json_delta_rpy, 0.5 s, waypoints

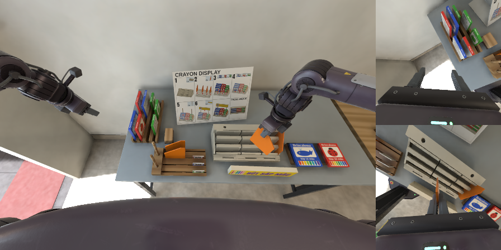R 431 -313 224, -1 0 -100, 60 -80 0, 3. L 511 397 291, 38 1 -93, -53 -82 -22, 66. Base. Head 0 57. Camera 125 0 769, 54 0 -84, 0 -100 0

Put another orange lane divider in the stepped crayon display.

{"right": {"position": {"x": 45.5, "y": -58.1, "z": -5.3}, "rotation": {"roll": 0.1, "pitch": 0.0, "yaw": -36.0}, "grip": 0.00}, "left": {"position": {"x": 0.0, "y": 0.1, "z": -0.1}}, "base": {"forward": 0.0, "left": 0.1, "turn_left": 0.0}}
